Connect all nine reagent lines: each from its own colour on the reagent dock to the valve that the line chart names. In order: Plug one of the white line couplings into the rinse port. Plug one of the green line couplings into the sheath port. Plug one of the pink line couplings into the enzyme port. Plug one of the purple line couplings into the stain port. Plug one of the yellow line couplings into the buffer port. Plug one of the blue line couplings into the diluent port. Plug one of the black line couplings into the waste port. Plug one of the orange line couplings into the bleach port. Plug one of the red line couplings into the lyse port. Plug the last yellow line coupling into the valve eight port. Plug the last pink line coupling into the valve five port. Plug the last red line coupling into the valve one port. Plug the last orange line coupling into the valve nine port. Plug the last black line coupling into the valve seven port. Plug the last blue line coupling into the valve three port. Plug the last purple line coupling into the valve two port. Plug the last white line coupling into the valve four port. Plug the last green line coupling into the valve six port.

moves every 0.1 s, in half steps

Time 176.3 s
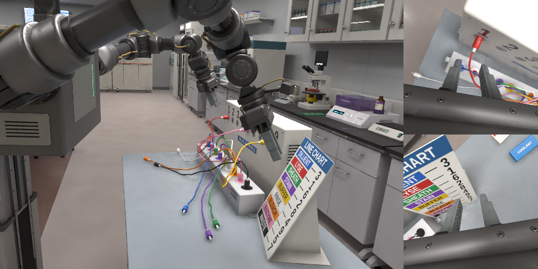C515 R546559432545588487473500404032e494473390 L516562621538591513548492413032e430498620

L459500491487464508500
L457506490489466509500
L457508490489464509500e494492500
L457512490491464510500e492486499
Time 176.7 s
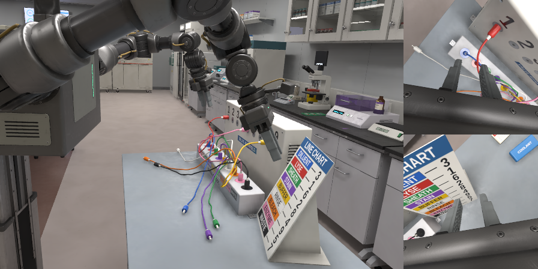C515 R545559432545588487473500404032e494473390 L507563619529595513570489429032e428498620

L454514491491464508500e491494501
L454516491493464508500e491500503
L453520491493464508500e489498503
L453524491493464508500e487492502
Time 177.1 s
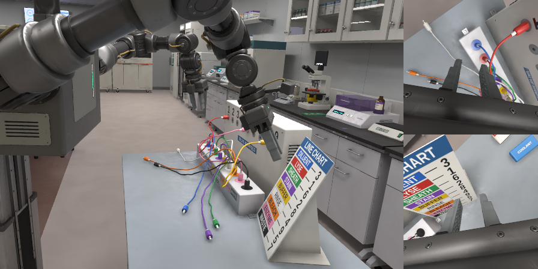C515 R546559432545588487473500404032e494473390 L497567617520597515587490451032e425497621

L450524492495462509500e487492502
L450524492496462507500e489492501
L451528490496464507500e489500503
L451530490498464508500e491502503
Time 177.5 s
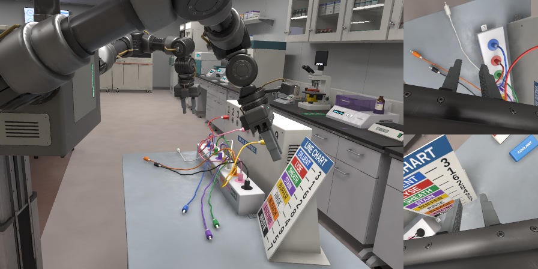C515 R546559432545588487473500404032e494473390 L486572615510598515597493477032e423496621

L448532491499462508500e491502503
L448534491500464506500e491506503
L448536491500464506500e488508504
L448538491500464506500e491508503
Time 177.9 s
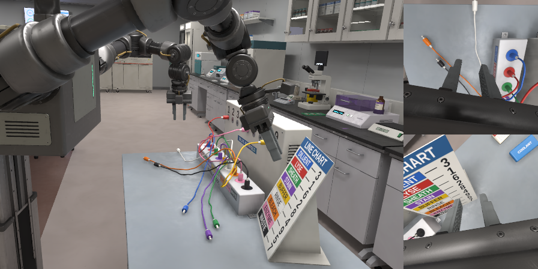C515 R546559432545588487473500404032e494473390 L475580614501599517600498505032e420497622

L448540491503462505500e492514504
L448542491503462505500e492520506
L447546493504464506500
L446550493504464506500
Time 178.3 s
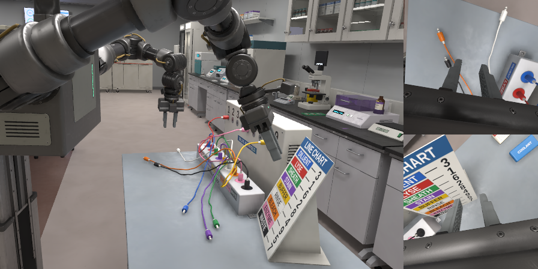C515 R545559432545588487473500404032e494473390 L464589612493598518595501532032e419501623

L446552493504464506500
L446556493507462504500
L446564493507462504500e499542504
L446570491507464504500e496548507
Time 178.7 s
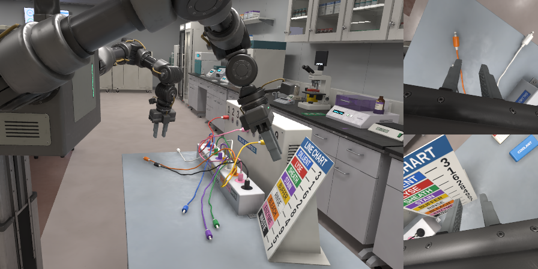C515 R545559432545588487473500404032e494473390 L452601611484597519582502557032e418507624

L448568491508468502500e501542503
L456558494508472502500e503532503
L468542496506478502500
L480526496504486501500
